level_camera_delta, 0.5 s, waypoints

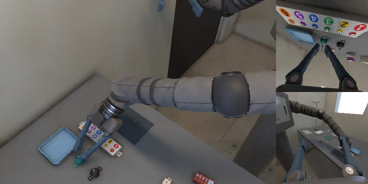R 138 515 785, 11 7 -99, -96 -23 -12, 124. L -185 784 403, -58 65 -48, 70 10 -71, 20. Camera 831, 0 77 64, 100 1 0

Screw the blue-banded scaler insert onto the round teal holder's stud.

R500500500 L512485510519481512504
